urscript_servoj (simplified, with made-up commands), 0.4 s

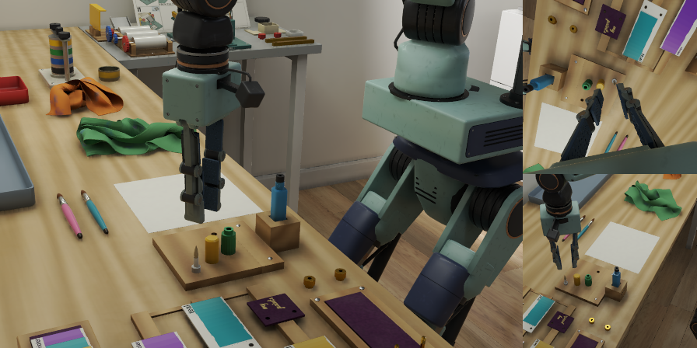R joints -29 44 -19 78 15 61 65, 589 177 117, -1 0 -100, 84 54 -1, 30. Torso joints 326. Camera 963 935 520, -48 -78 -39, -86 51 4
servoj([-0.5142, 0.7639, -0.3360, 1.3565, 0.2637, 1.0703, 1.1384])
rq_move(199)
set_torso([0.326])

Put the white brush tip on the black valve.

servoj([-0.5070, 0.8396, -0.3314, 1.3375, 0.2881, 1.0081, 1.1759])
